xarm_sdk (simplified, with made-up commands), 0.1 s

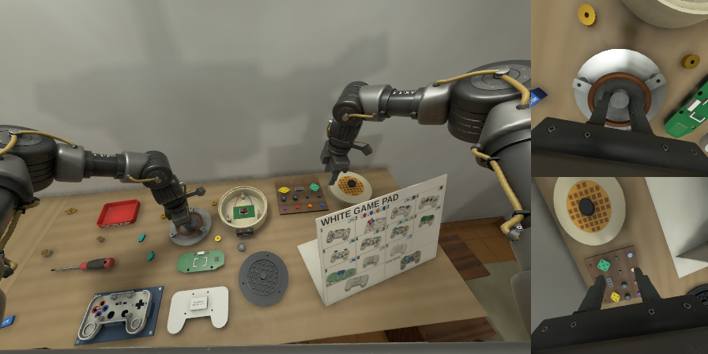R 624 -251 156, 0 0 -100, -100 -5 0, 50. L 515 265 28, 0 0 -100, -93 -37 0, 32. Base. Camera 155 -26 698, 65 0 -76, -1 -100 -2
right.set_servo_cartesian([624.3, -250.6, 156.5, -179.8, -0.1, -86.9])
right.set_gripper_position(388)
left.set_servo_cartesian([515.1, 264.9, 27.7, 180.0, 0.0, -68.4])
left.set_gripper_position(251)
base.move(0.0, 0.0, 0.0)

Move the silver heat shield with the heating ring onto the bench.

right.set_servo_cartesian([624.1, -251.1, 156.2, -179.8, -0.1, -86.9])
left.set_servo_cartesian([515.2, 264.6, 19.0, 180.0, -0.1, -68.4])
left.set_gripper_position(0)
base.move(0.0, -0.1, 0.0)
